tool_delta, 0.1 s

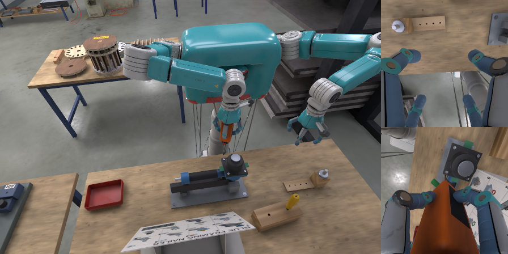R 109 585 521, -2 100 0, -34 -1 -94, 35, tips 0 -23 122, 24 0 122, 0 25 122, -24 0 122. L 413 638 533, 0 100 0, -66 0 -75, 85, tips 0 50 124, 49 0 123, 0 -49 123, -49 0 123. Base. Camera 962, -4 73 68, 100 5 0

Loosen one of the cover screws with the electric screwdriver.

R500501500500500500485t500531479i458501467m500457466r542501467 L500502501500500500501t500500500i500500500m500500500r500500500 B500500500
